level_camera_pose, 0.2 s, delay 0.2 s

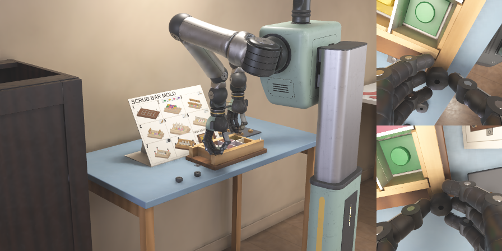R 223 716 2362, 1 100 2, -58 -1 82, 22, tips 0 -19 145, 23 12 145, 0 21 147, -23 13 145. L 113 717 2074, -1 100 -1, 88 1 -47, 22, tips 0 19 145, 23 -15 146, 0 -21 147, -23 -15 146. Base. Camera 1638, 0 28 96, 100 1 0
R556679841501600502442499582022t500500500i500500500m500500500r500500500 L528679768499600499588501453022t500500500i500500500m500500500r500500500 B500500500

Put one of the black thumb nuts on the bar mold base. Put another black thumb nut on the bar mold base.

R556679841501600502438499578024t500499500i500500499m500501500r500501500 L528680769499600499591500458025t500501500i500500499m500499500r500501499
